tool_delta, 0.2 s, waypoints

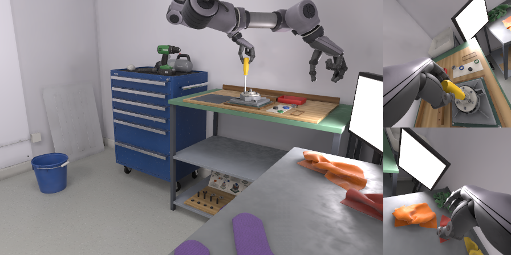R 443 123 1011, 0 100 0, 100 0 -2, 53, tips 15 13 124, 24 81 125, 5 81 126, -11 40 66, -27 38 59. L 323 132 1810, 3 100 2, -97 3 25, 19, tips 15 -28 124, 22 -63 126, 5 -59 125, -12 -43 56, -28 -40 51. Base. Camera 1243, 0 29 96, 100 -1 0

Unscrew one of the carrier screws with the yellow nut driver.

R499500500500500500501t501499500i500500500m500500500r500500500l500500500 L500502498503505599486t505463484i498526489m500514493r500500500l500500500 B500500500
